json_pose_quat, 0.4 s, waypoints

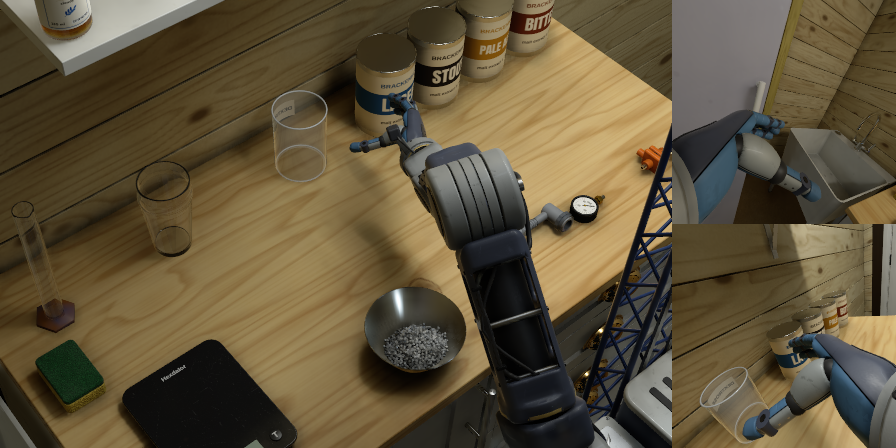R -32 -767 1064, 31 -88 -37, -94 -34 3, 81, tips 13 -20 98, 17 100 98, 3 100 99, -11 100 96. L 624 4 1231, 4 -93 -37, -100 -3 -4, 81, tips 13 10 103, 18 -89 104, 3 -89 105, -11 -90 102. Camera 810 179 2310, -41 -50 -76, -78 62 1
{"right": {"position": [-0.032, -0.767, 1.064], "rotation": [0.332, 0.683, -0.468, 0.452], "gripper": 0.081, "thumb": [0.013, -0.020, 0.098], "index": [0.017, 0.100, 0.098], "middle": [0.003, 0.100, 0.099], "ring": [-0.011, 0.100, 0.096]}, "left": {"position": [0.624, 0.004, 1.231], "rotation": [0.380, 0.586, -0.585, 0.413], "gripper": 0.081, "thumb": [0.013, 0.010, 0.103], "index": [0.018, -0.089, 0.104], "middle": [0.003, -0.089, 0.105], "ring": [-0.011, -0.090, 0.102]}}

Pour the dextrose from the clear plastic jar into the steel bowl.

{"done": true}
